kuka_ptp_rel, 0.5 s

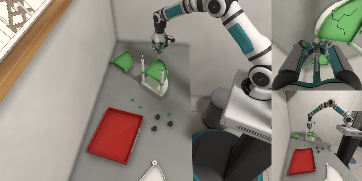R joints 21 49 77 0 54 -51, 663 -229 217, 0 0 -100, 87 50 0, 18, tips 0 -17 147, 16 -5 147, 10 14 147, -10 14 148, -16 -5 147. Torso joints 706. Base. Camera 233 787 1110, 34 -54 -77, -88 -48 -5

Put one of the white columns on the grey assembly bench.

GRIP(0.0)
SET_thumb({thumb_x 0.0, thumb_y 8.3, thumb_z -6.4})
SET_index({index_x -13.5, index_y 3.8, index_z -8.0})
SET_middle({middle_x -7.6, middle_y -11.6, middle_z -9.2})
SET_ring({ring_x 6.8, ring_y -10.8, ring_z -9.2})
SET_little({little_x 13.2, little_y 4.0, little_z -7.8})
